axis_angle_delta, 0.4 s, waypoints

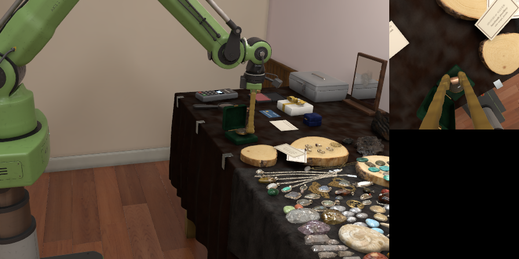R 808 -64 810, 0 0 -100, -38 -92 0, 20. Camera 273 -1256 1311, 25 89 -37, 96 -27 2

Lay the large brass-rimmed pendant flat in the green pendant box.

position: -0.6 0.3 -0.2; rotation: 0.90 0.35 -0.26 0.1; gripper: 1.6
